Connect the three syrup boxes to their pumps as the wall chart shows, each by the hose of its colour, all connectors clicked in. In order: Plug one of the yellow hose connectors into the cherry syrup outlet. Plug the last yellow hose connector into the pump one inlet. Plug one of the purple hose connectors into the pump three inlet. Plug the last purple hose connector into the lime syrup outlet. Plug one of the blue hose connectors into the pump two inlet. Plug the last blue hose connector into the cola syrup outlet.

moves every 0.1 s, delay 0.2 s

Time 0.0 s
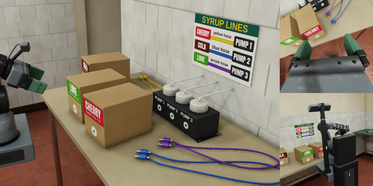C524 R421598493578551536536511407094e346556550

hold
R500497500
R500491500e500492500
R500484500e500483500
R500478500e500478500
R500475500e500479501
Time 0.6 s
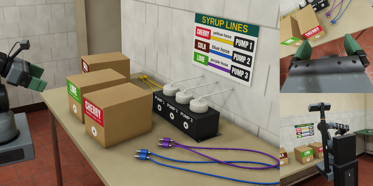C524 R421594493578551536536511407094e346553550

R500475500e500479501
R500477500e500479500
R500480500e500479500
R500480500e500479500
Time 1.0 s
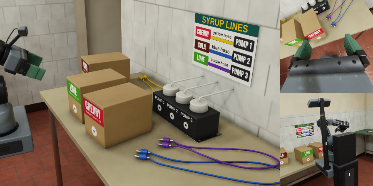C524 R421585493578551536536511407094e346546550

R500480500e500479500
R500481500e500479499
R500486500e501479498
R501493500e501487499
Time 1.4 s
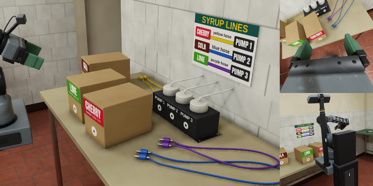C524 R421576493578551536536511407094e346537550

hold
hold
hold
hold
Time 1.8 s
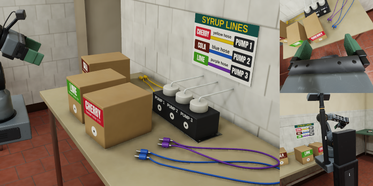C524 R422574493578551536536511407094e346531550

hold
B504500507
B510500519
R501500501 B518501535
B525501549
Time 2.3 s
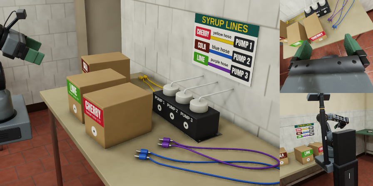C524 R424574496577551538538511408094e347532551

B531502560
R501500501 B536502567
B539503572
B540503573
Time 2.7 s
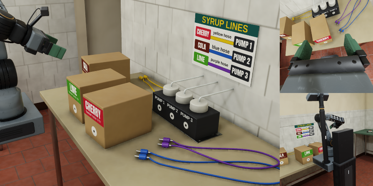C524 R437574516570551551553511416094e353532557

B538503571
B536502565
B531502557
B526501548
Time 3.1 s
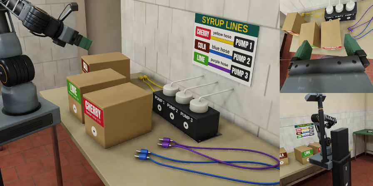C524 R449574541559551563568511428094e357532564

B519501535
B511501520
hold
hold
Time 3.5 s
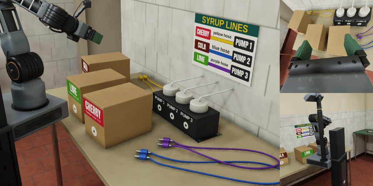C524 R454574560550551570577511437094e360532571

R500500499
hold
hold
hold
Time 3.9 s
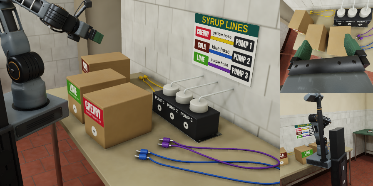C524 R454574560550551570577511437094e361532571

R501502502500497500460
R503504505499493501460
R505505508499489502460
R506507510498486502500
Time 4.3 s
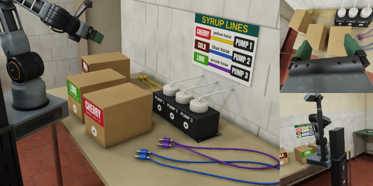C524 R454574560548551572579511440094e361531571

R508510513498481501460
R509512515498477501460
R511514517498475501460
R511515518498474501460
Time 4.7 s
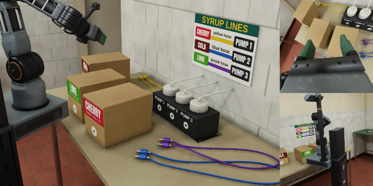C524 R458578566524554580593512464064e373527561

R511515518498473500460
R511516518498473499460
R512517518498473499463
R513517518499473498500
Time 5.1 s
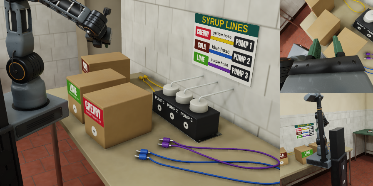C524 R463585574491557581599512503028e391527554

R513517518499473498500
R513518518499472498500
R514518519499473497500
R515519519499473497500
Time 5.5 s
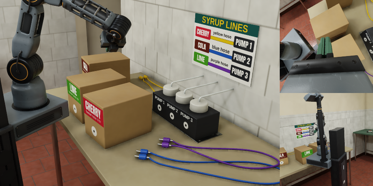C524 R469592581460560570590510543000e410531553

R514520519499473497500
R515521520500473497500
R516522520500473496500
R517523520500473495500
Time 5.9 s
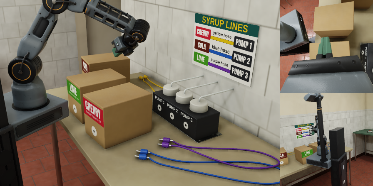C524 R475601589438562548566507575000e427540559

R518524521500473495500
R519525521500474494500
R520526521501474493500
R520527521501474492500
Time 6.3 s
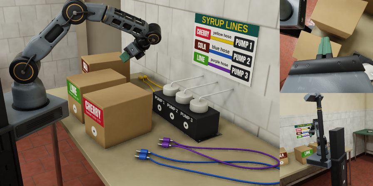C524 R484611598429567521531504595000e440552569

R521529521501474490500
R522530521501475489500
R522532520502475489500
R522536518502475488500
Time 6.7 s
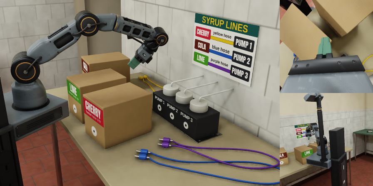C524 R493623606436576495493501600000e448567580

R520543514501475489500
R516549510501476491500
R509552503501480496500
R501550497500485500500
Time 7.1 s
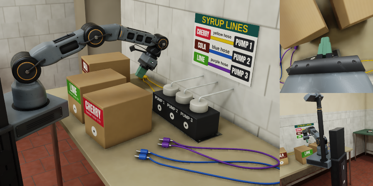C524 R501641613453585475457503590000e451581588

R496542492500490502500
R493533492500493503500
R493524492499495503500
R493517494499497503500
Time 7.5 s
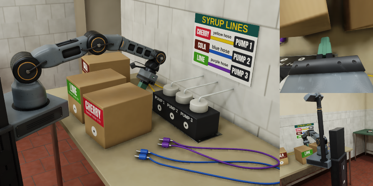C524 R501658611456584468443502582000e452587590

R496509497500498502500
hold
hold
hold
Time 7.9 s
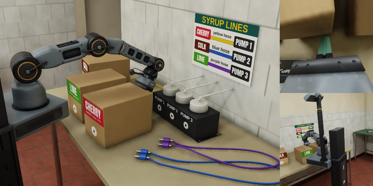C524 R498664609454582465439500579000e452590591

hold
R497500498500501500500
R493500495
R492500492
R491500492
R491500493
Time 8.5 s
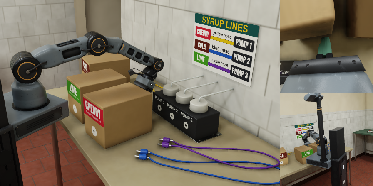C524 R496664607454582465440500580000e451585590

R490500492
R489500491
hold
hold
